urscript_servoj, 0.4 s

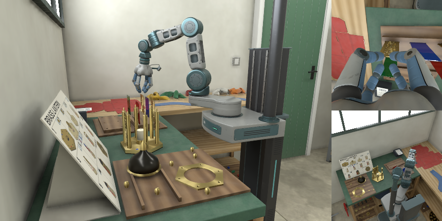R joints 56 -15 1 113 6 56 -95, 414 -393 179, 10 -16 -98, 66 75 -6, 26, tips 0 -22 157, 23 0 158, 0 22 158, -23 0 157. Torso joints 586. Base. Camera 693 1013 394, -28 -93 -24, -96 30 -1
servoj([0.9756, -0.2634, 0.0217, 1.9637, 0.1006, 0.9741, -1.6577])
rq_move(214)
set_thumb([0.000, -0.022, 0.157])
set_index([0.023, 0.000, 0.158])
set_middle([0.000, 0.022, 0.158])
set_ring([-0.023, 0.000, 0.157])
set_torso([0.586])
set_base([0.000, 0.000, 0.0000])

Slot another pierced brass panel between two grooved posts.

servoj([0.9772, -0.2629, 0.0677, 2.0361, 0.0858, 0.8562, -1.6415])
rq_move(217)
set_thumb([0.000, -0.020, 0.157])
set_index([0.020, 0.000, 0.158])
set_middle([0.000, 0.020, 0.157])
set_ring([-0.021, 0.000, 0.157])
set_base([0.000, 0.000, 0.0002])
